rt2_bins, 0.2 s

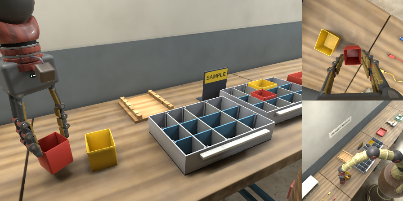R 582 308 113, 0 1 -100, -30 95 0, 57. Camera 142 322 369, 75 -50 -43, -57 -82 -5

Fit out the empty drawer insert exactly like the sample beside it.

0 121 110 154 128 127 143 156
